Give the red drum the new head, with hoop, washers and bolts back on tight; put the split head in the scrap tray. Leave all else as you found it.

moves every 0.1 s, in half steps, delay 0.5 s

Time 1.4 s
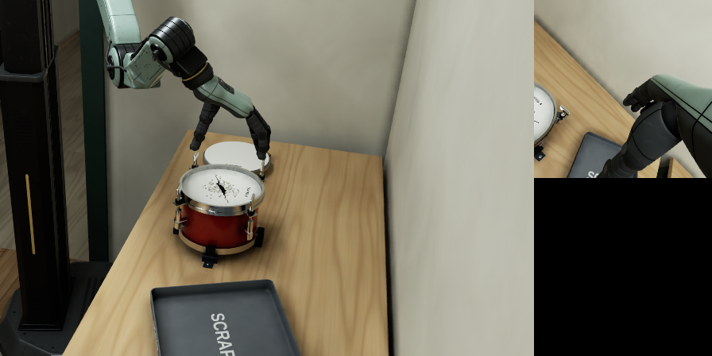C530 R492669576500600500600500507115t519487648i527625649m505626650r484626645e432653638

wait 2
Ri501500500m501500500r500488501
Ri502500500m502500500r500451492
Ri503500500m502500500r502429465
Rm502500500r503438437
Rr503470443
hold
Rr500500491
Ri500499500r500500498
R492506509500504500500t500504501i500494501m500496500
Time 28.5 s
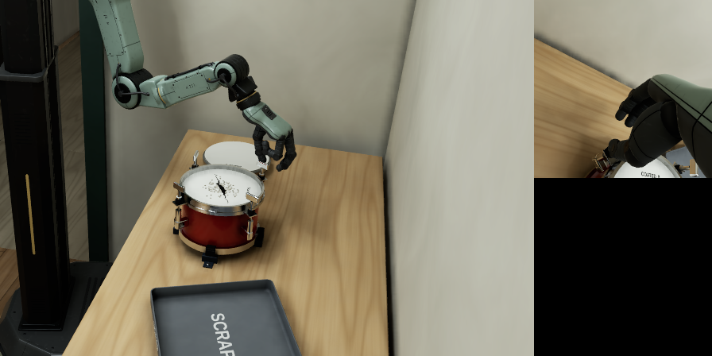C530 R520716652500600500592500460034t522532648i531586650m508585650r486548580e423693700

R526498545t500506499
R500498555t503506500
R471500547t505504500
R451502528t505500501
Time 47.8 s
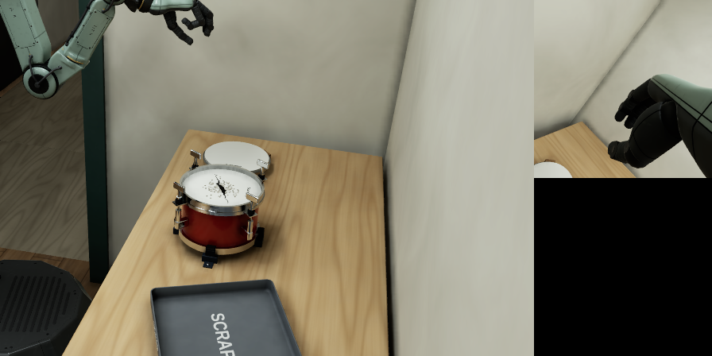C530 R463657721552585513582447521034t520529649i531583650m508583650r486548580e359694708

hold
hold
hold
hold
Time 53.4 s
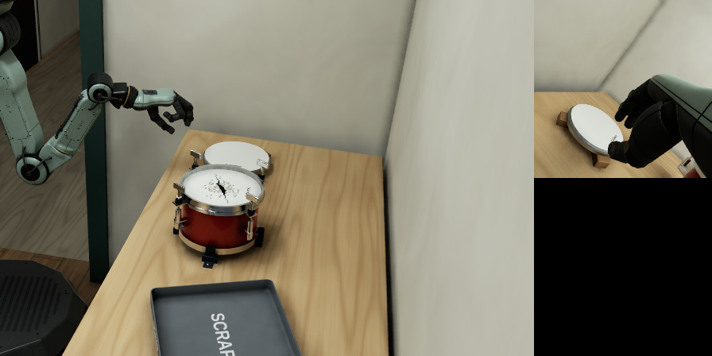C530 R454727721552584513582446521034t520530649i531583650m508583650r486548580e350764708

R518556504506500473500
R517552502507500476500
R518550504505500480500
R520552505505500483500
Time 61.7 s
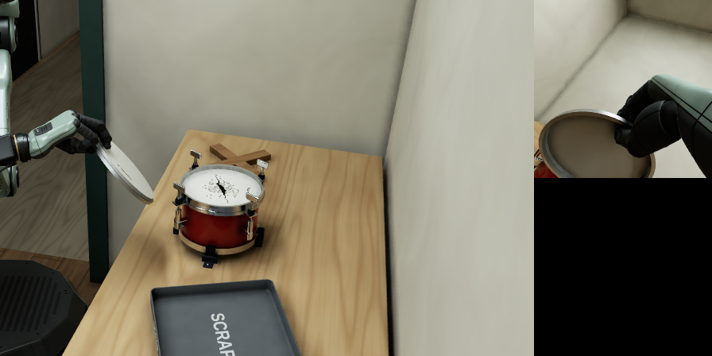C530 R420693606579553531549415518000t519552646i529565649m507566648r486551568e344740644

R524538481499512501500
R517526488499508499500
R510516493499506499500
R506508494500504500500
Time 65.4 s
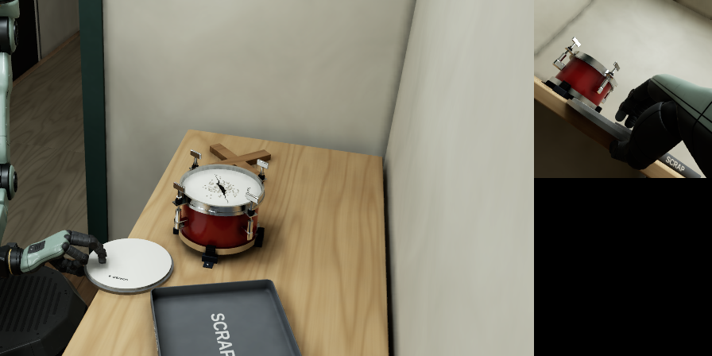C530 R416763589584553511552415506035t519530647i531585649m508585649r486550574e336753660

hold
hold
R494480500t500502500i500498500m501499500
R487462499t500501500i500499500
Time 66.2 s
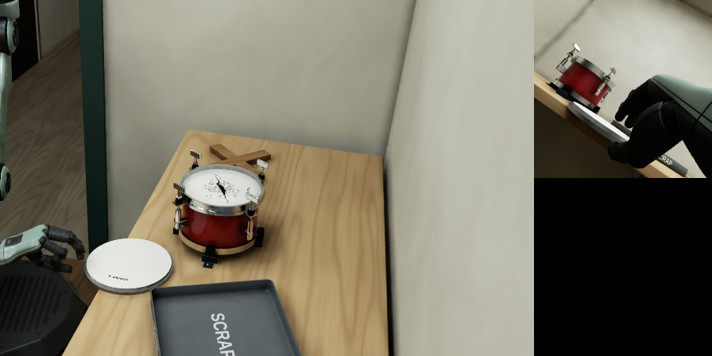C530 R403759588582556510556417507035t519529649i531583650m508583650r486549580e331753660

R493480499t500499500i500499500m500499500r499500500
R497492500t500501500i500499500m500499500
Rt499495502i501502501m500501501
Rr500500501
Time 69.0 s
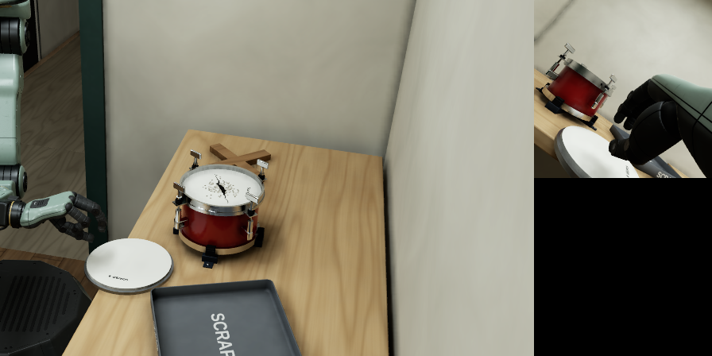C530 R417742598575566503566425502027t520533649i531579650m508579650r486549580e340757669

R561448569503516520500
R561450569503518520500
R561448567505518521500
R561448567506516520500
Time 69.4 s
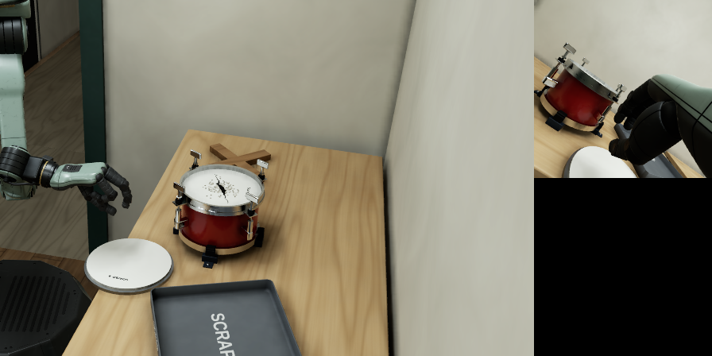C530 R429732613563577494577436493027t520533649i531579650m508579650r486549580e345760676

R557454562505514518500
R549458555505512515500
R539466543505510513500
R528476529503508511500
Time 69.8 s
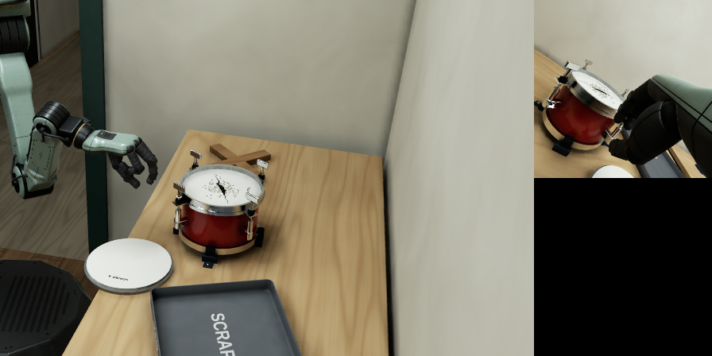C530 R442721628549587489584450481027t520533649i531579650m508579650r486549580e357758676

R515488517
hold
hold
hold
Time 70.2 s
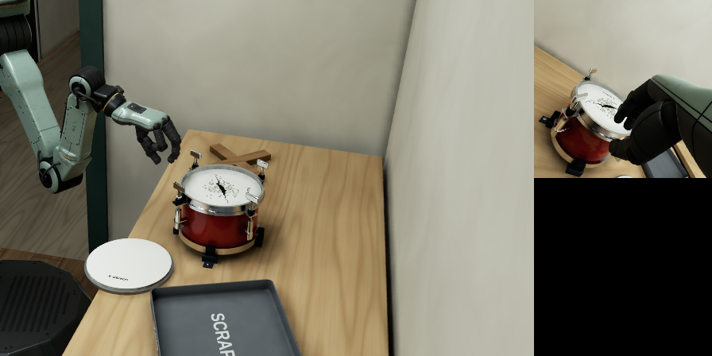C530 R453711641536593488587462470027t520533649i531579650m508579650r486549580e377750674

R500500500
R501502501500500497500
R503508500497500492500
R501516499494500486500
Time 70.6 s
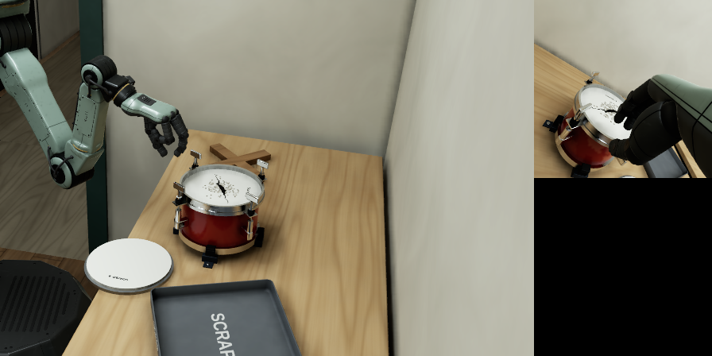C530 R456709644532594488588466467027t520533649i531579650m508579650r486549580e384745674

R503524500493500482500
R506530500491500475500
R506536500489500471500
R508542500489500468500
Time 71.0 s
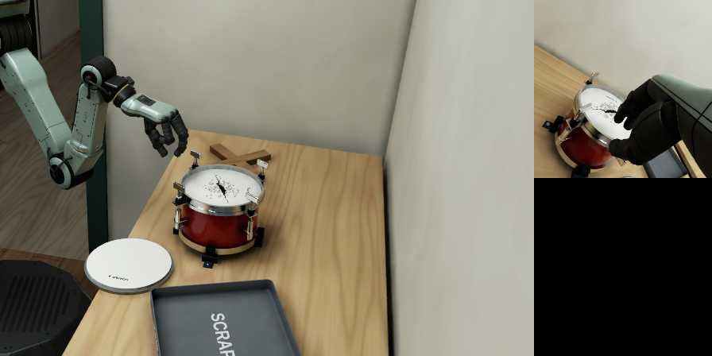C530 R456709644533593487587464467027t520533649i531579650m508579650r486549580e384746675

R514546497488500469500
R518548495488500472500
R520542494493500482500
R520532494497500492500
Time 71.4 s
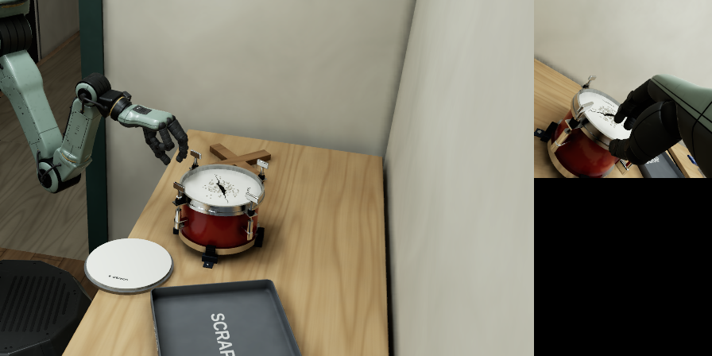C530 R458715643548586482581449470027t520533649i531579650m508579650r486549580e373754682

R515520495
R510510496
hold
hold
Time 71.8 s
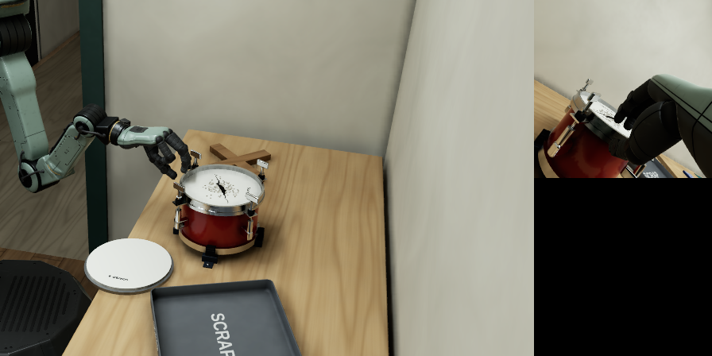C530 R461724642564573476568432475027t520533649i531579650m508579650r486549580e355763695

R500500500
hold
Rt500503500i500497500m500498500
Rt500506500i500494500m500495500
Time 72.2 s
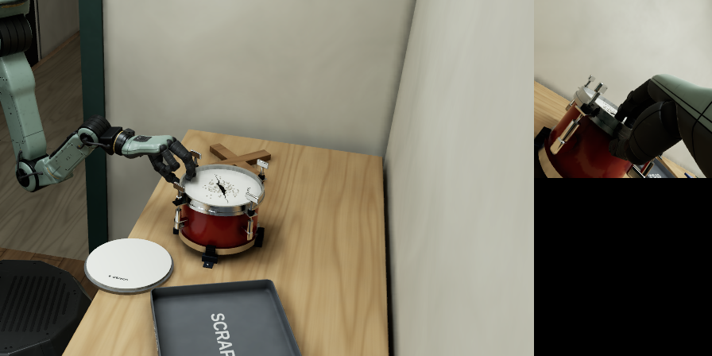C530 R464727641565571475567430475027t520533649i531579650m508579650r486549580e353764697

Rt500506500
Rt500506500i500494500m500495500
Rt500501500i500494500m500498500
Rt500503499i499498499m500499499
Rt500509497i499496498m500497498r500500498
Rt501512497i499495498m500496499r500500497
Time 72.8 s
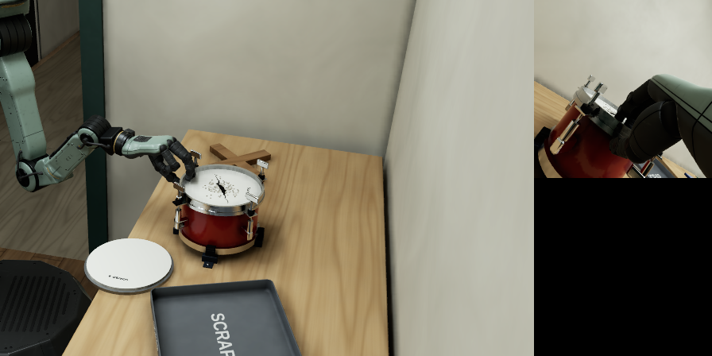C530 R464727641566571475567430475020t520536649i531575650m508576650r486549580e353764697

Ri499494498m500495499r500500496
Rt501510497i499493498m499494498
Rt501511497r500501498
Ri499492498m499493498r500501498
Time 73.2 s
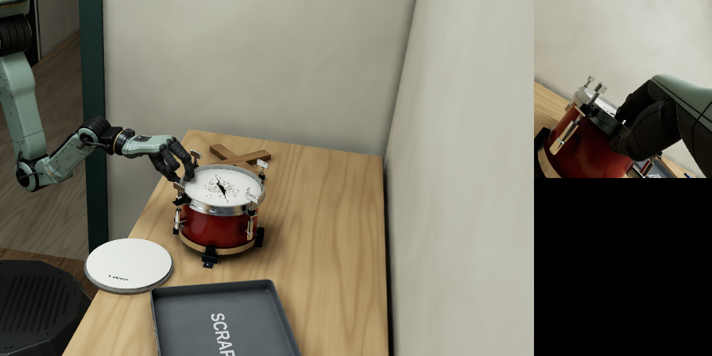C530 R464727641566571475567430475016t520538649i531573651m508574650r486549580e353764697

Rt501512497m500493498
Rt501513496i498491497m500493497r500500498
Rt501514496m500492497
hold
Rt501516495i499490497r500500499
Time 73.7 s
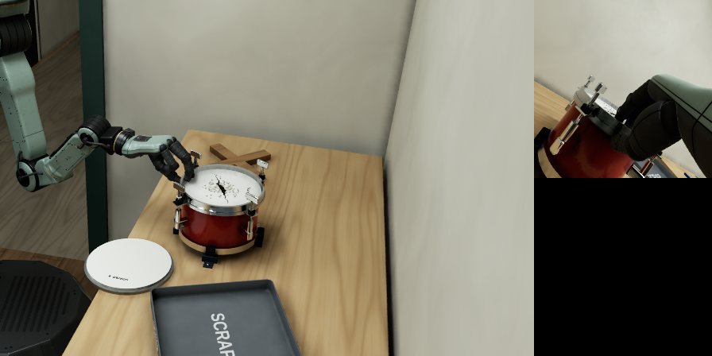C530 R464727641565571475567430475013t520541649i531572650m508573650r486550575e353764697

Rt502517495i499489497m499491497
Rt501513496i499492497m499493497
Rt500504499i499497499m500498499
Rt500499500i499500500m500501500r500500501
Rt500499500i500501500
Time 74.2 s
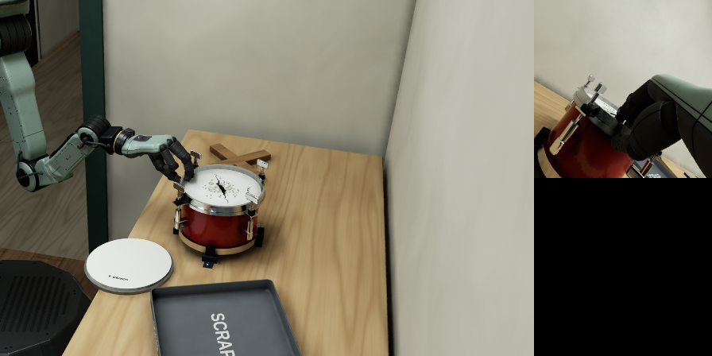C530 R464727641565571475567430475012t520541648i530572650m508573650r486549573e353764697

Rt500499500i500501500m500501500
Rt500499500m500501500
Rt500497500i500503500m500504500
Rt500495500i499504499m500505500
Rt500495500m500503500
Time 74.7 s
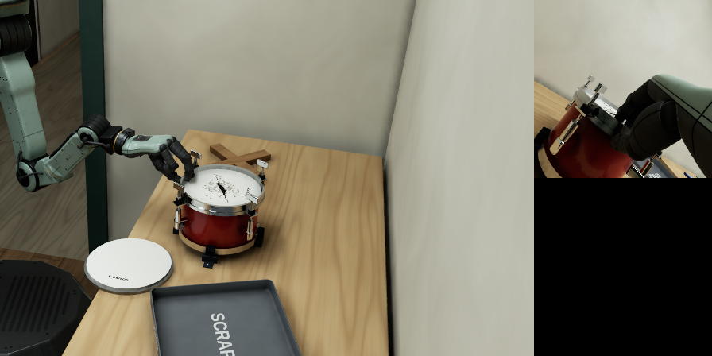C530 R464727641565571475567430475014t520541649i531573650m508574650r486549573e353764697

Rt500497500i500502500r500500501
Rt500499500m500499500r500499503
Ri501500500r500499505
Ri500499500
Rr500500503
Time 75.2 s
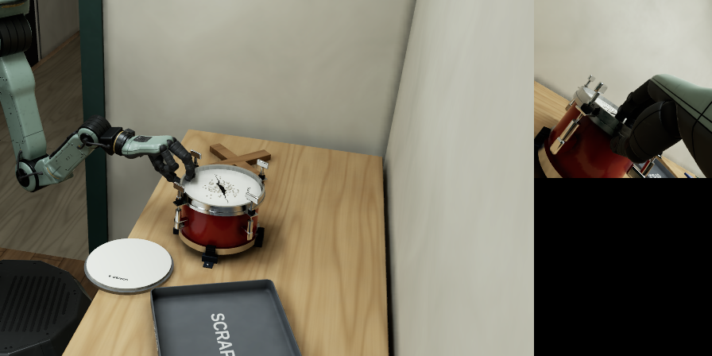C530 R464728641565571475567430475022t519536649i530577650m508578650r486549574e353764697

hold
hold
R499498501
R499496501501500499500
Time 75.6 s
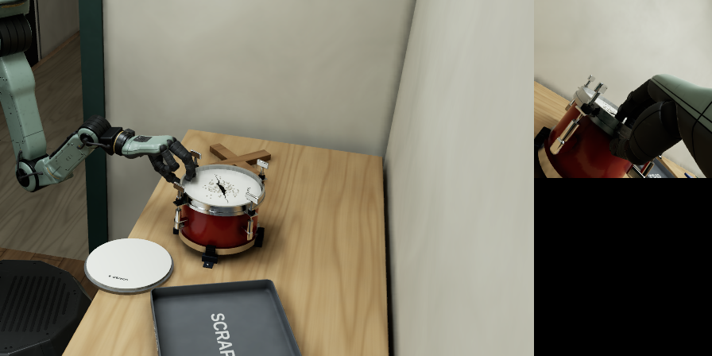C530 R464727641566571475567430475025t519534649i531578650m508578650r486548577e353764697

hold
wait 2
Rt500503500i500496500m500496500
Rt500505500i500494500m500495500
Ri500494500m500495500
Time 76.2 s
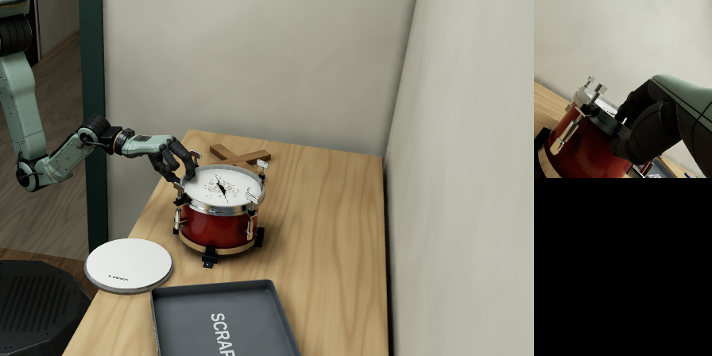C530 R464727641566571475567430475024t519534649i530578650m508578650r486549579e353764697

Rt500505500i500494500m500495500
Rt500504500i500499500m500495500
Rt501506498i499495498m500497498
Rt502518494i498489496m500492496r500500497
Rt503529488i497483493m499486492
Rt503531487i497482493m499485492r500500496
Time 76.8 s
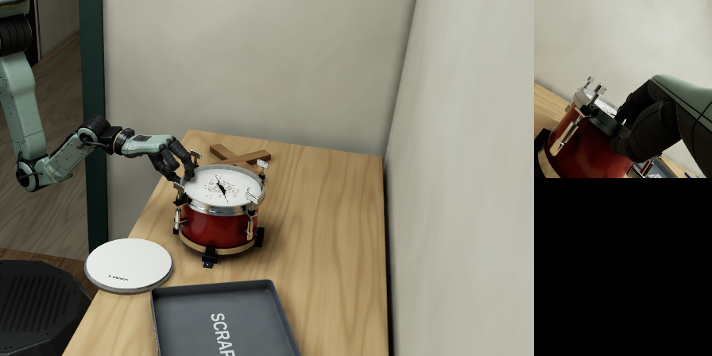C530 R464727641566571476566430475016t519538649i531574651m508574650r486549579e353764697

Ri497481493m499483492r500500497
Rr500500497
Rt503527489r500501497
R500502500499500499500r500501497
hold
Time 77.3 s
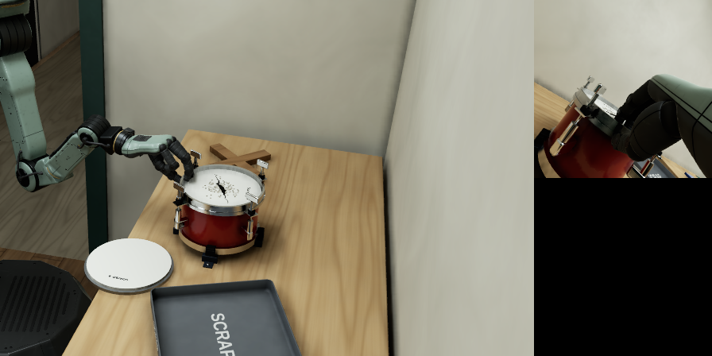C530 R464727641566571476567430475009t520543647i530572650m508572650r486549577e353764697

Rr500501497
R500502500498500496500
R499502501497500492500t503526489r500501497
R499500501496500490500
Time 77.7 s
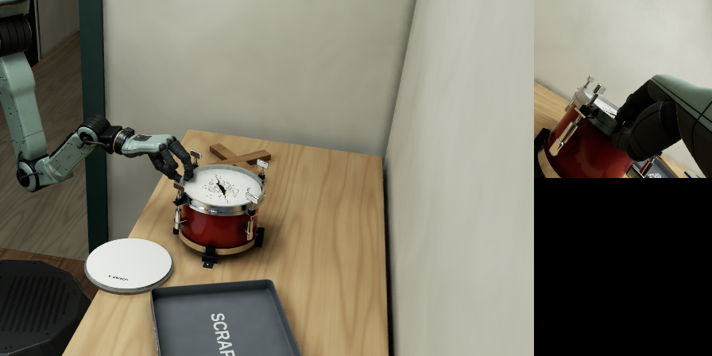C530 R464727641565572475567430474008t520544647i530571650m509571650r486549573e353764697

R499496501496498490500
R499492501497498492500
R500490500
R500488500
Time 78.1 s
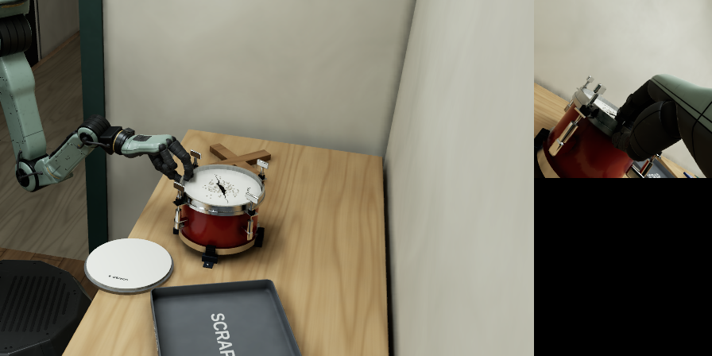C530 R464727641566570475566429475008t520544647i530572650m509571650r486550570e353764697

hold
hold
hold
hold
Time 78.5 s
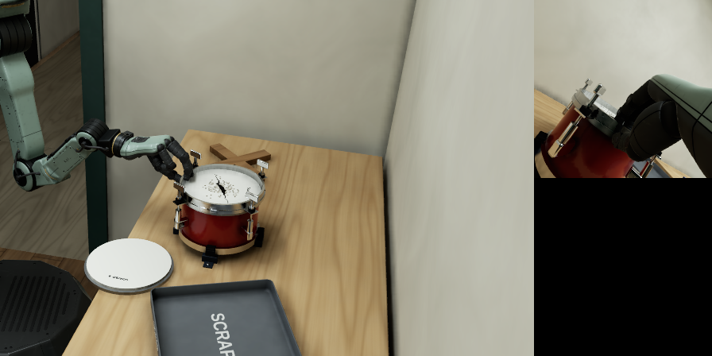C530 R464727641569567474563426476008t520544647i530572650m510571650r486551568e350765699

Rm497483490r500501499
hold
hold
hold
